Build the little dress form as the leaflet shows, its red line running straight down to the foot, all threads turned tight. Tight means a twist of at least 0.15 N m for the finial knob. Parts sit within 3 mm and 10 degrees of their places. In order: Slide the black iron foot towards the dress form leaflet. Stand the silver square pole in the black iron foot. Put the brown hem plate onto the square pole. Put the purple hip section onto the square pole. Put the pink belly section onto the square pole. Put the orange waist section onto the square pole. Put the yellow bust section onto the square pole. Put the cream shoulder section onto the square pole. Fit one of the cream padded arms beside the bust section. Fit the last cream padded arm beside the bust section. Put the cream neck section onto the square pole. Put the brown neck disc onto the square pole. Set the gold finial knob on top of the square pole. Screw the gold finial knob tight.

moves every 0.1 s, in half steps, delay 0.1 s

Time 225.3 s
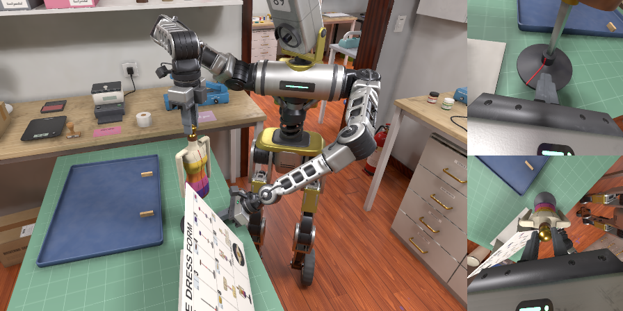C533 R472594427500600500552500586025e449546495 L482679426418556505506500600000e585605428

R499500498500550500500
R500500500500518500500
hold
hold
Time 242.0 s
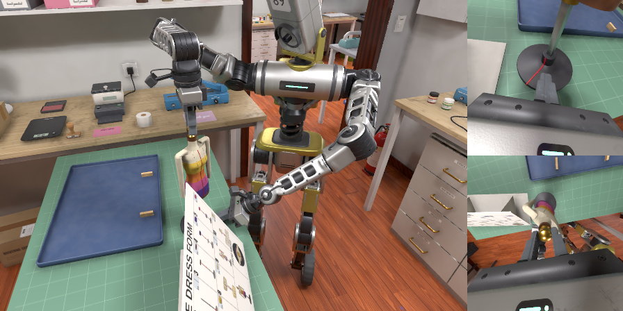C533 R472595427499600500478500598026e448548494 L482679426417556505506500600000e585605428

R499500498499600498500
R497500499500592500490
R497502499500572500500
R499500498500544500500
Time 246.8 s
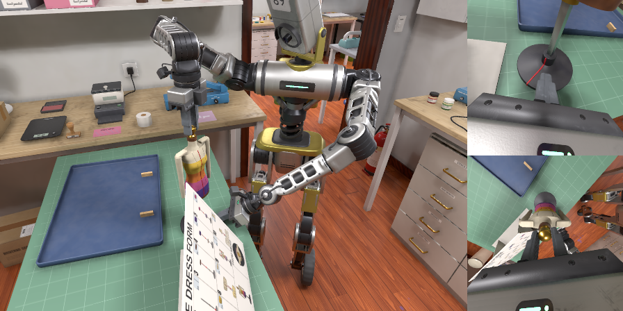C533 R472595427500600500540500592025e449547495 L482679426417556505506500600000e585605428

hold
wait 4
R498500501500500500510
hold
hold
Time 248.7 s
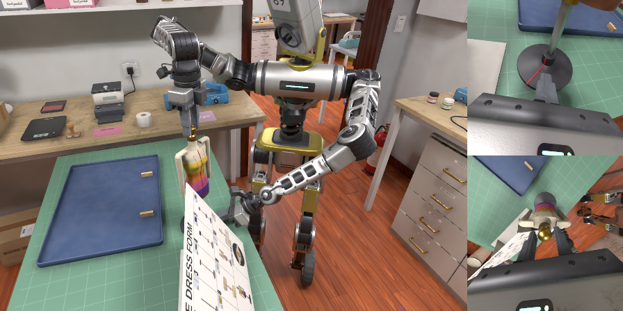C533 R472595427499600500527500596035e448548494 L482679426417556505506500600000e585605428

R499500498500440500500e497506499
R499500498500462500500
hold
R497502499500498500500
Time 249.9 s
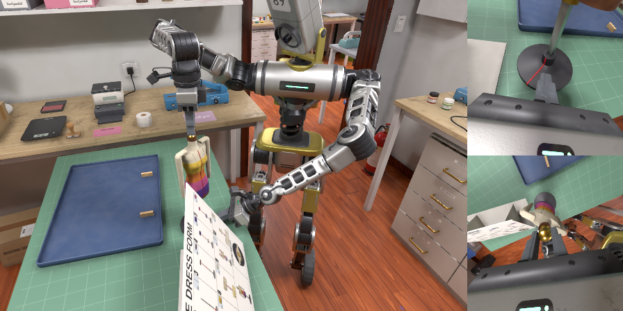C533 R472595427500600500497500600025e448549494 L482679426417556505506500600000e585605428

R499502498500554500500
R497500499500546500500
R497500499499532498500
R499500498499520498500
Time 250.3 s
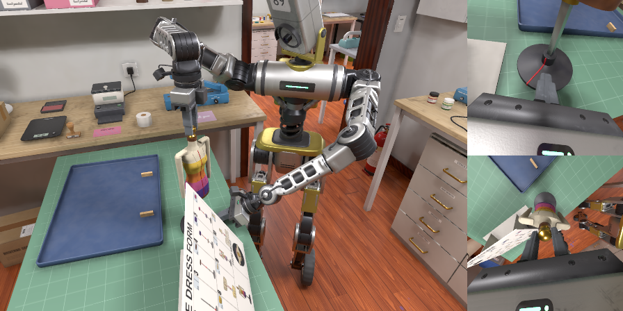C533 R472595427499600500531500595025e448547495 L482679426417556505506500600000e585605428

R499500498500514500500
hold
R499500498500506500500
hold
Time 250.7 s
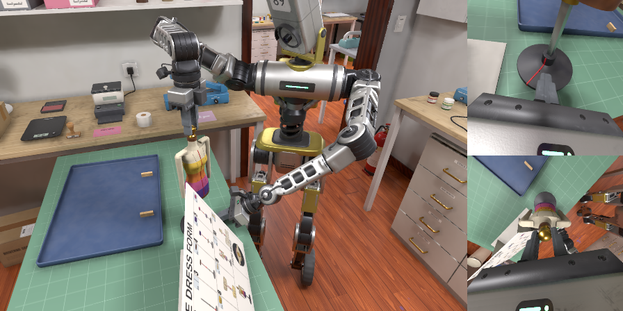C533 R472595427500600500539500592025e448547495 L482679426417556505506500600000e585605428

hold
R499500498500502500510
hold
hold
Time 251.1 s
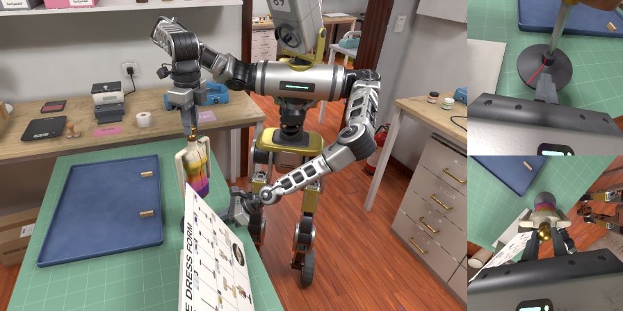C533 R472595427500600500540500592030e449547495 L482679426417556505506500600000e585605428

R498502501
hold
R497502499
hold
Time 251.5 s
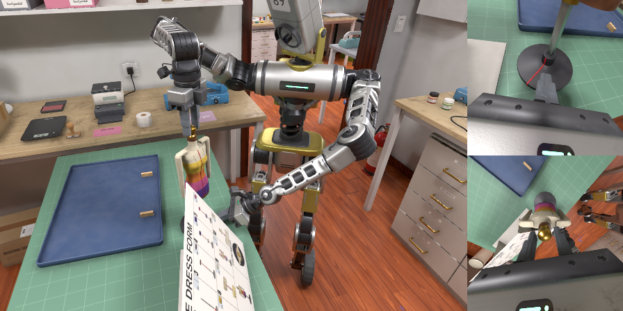C533 R472595427500600500541500591035e448547495 L482679426417556505506500600000e585605428

hold
hold
R499502498500500500485
hold
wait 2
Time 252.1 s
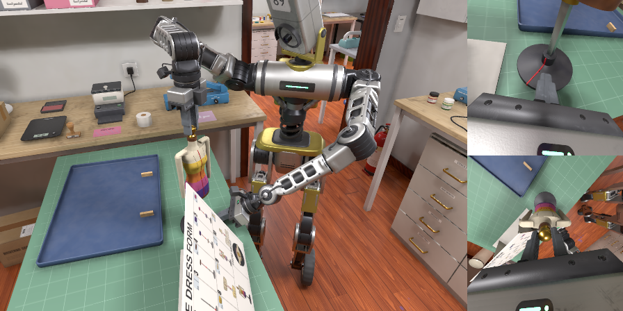C533 R472595427500600500541500591025e448547495 L482679426417556505506500600000e585605428

R499502498500512500500e505492502
R499502498500536500493
R499502498500544500504
R497502499502534499500
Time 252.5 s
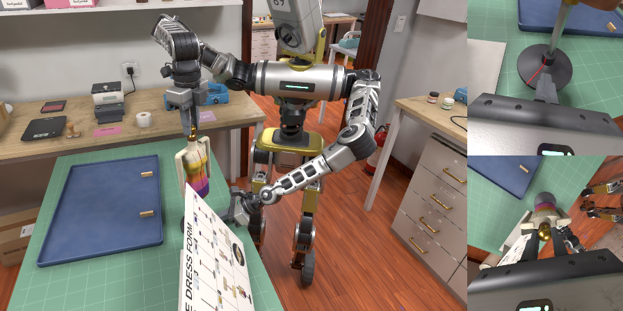C533 R472595427500600500557501582025e450545495 L482679426417556505506500600000e585605428

R497500499502520499500
R497500499500512500500
R499500498500502500500
R499500498500490500500
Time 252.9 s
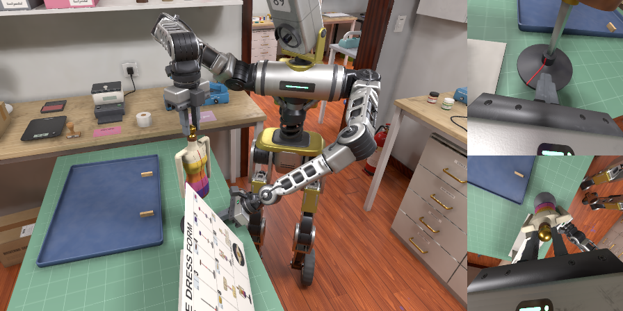C533 R472595427500600500564500577025e450545495 L482679426417556505506500600000e585605428

R499500498500484500500
hold
R500500500500498500510
R500500500500500500509
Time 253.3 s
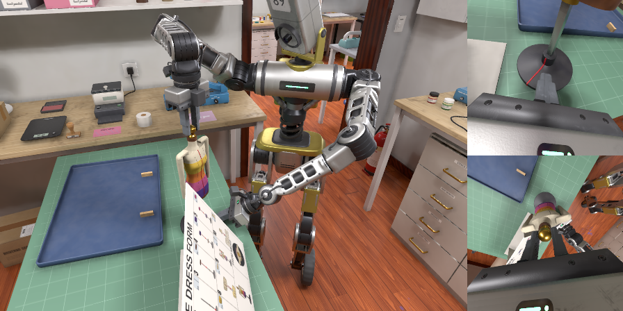C533 R472595427500600500559500581035e450546495 L482679426417556505506500600000e585605428

hold
R497502499
hold
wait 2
R499476498 L504494500
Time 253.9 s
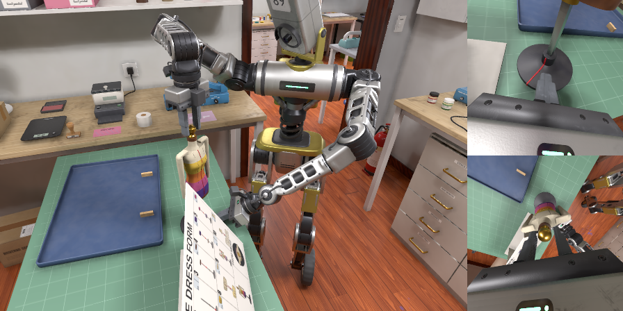C533 R472595427500600500559500581034e450546495 L482679426417556505506500600000e585605428

R497450504500500500511 L511478499
R486444531 L531464496
R471454560500500500514 L558466497
R463478580 L578470496
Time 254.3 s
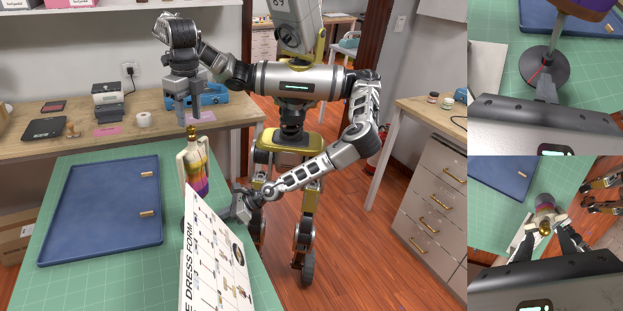C533 R469585431500600500559500581058e448544501 L487674426418557505506500600000e593600425

R460500583500500500507e452536572 L588474494500500500530
R467508569e459540557 L594486493
R476506551 L594498493500502500540
R489504528 L591506492500502500524
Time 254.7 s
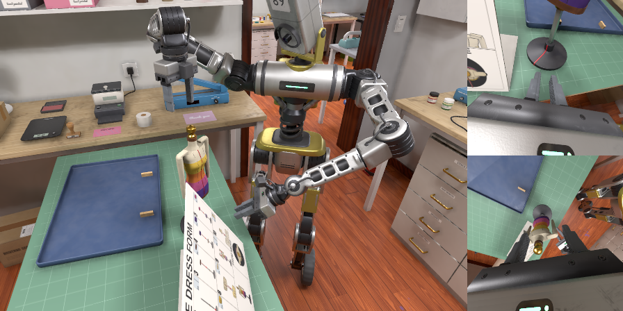C533 R462584446500600499559501581066e441550512 L504670425418557504506500600030e609598422

L582508492502500499523
L566508495
L545506496
L523504498
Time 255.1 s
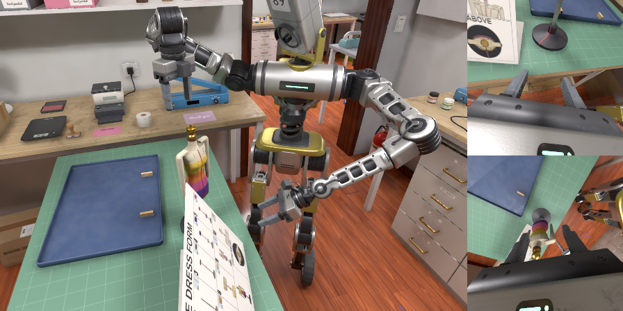C533 R461585449500600500559500581066e439552515 L523671423418557505506500600066e626596423

hold
hold
hold
hold
hold
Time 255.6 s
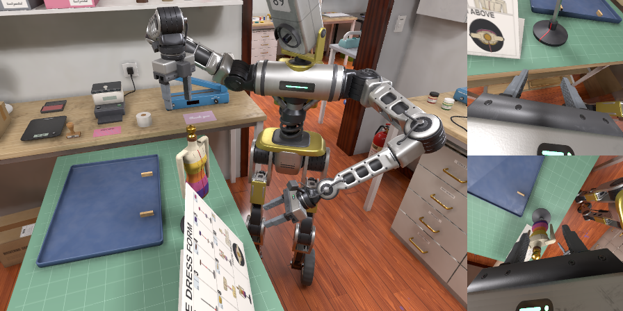C533 R461585449500600500559500581066e439552515 L525671423418557505506500600066e626595423

R501498502
hold
hold
hold
hold
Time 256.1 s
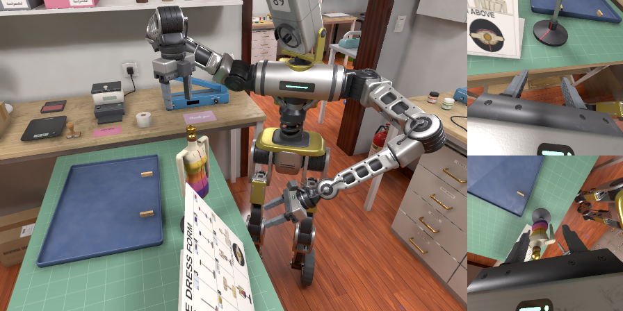C533 R461585449500600500559500581066e439552515 L524671423418557505506500600066e626595423

hold
hold
hold
hold
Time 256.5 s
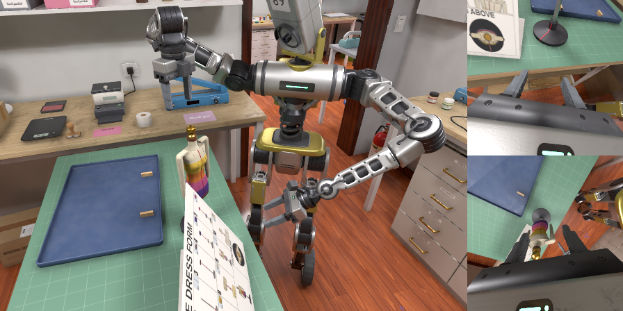C533 R461585449500600500559500581066e439552515 L524671423418557505506500600066e626595423

hold
hold
hold
hold
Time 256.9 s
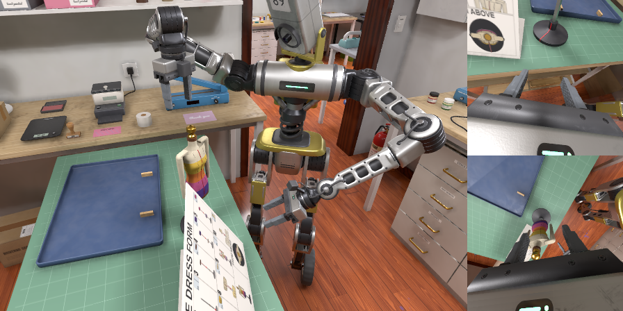C533 R461585449500600500559500581066e439552515 L524671423418557505506500600066e626595423

done
